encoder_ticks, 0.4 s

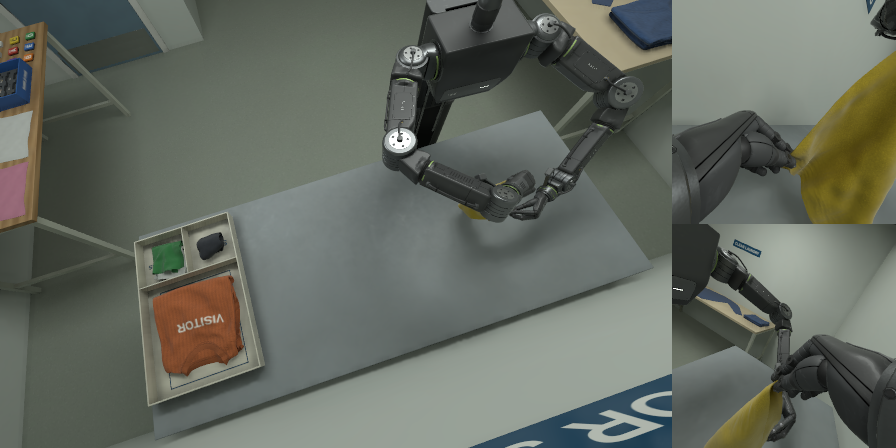R joints 90 29 -86 73 149 -78 -59, 490 -20 363, -38 29 -88, -18 91 38, 0, tips 10 35 106, 19 42 105, 3 44 107, -11 38 102, -23 40 92. L joints 73 45 -115 87 47 28 94, 528 67 157, -17 -91 -37, -96 24 -16, 0, tips 12 -34 106, 18 -42 105, 4 -40 106, -11 -38 103, -24 -40 92. Torso joints 797. Base. Camera 805 -571 1187, -36 2 -93, 23 97 -7
3070,2381,1073,2878,3741,1159,1372,0,10,35,106,19,42,105,3,44,107,-11,38,102,-23,40,92,2880,2560,741,3037,2581,2370,3113,0,12,-34,106,18,-42,105,4,-40,106,-11,-38,103,-24,-40,92,797,0,0,2048

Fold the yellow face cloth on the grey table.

3044,2378,1080,2833,3716,1201,1350,0,14,53,100,17,34,102,4,36,104,-11,38,102,-23,40,92,2979,2647,715,3120,2534,2209,3082,0,14,-51,100,17,-33,102,4,-34,103,-11,-38,103,-24,-40,92,797,0,0,2048
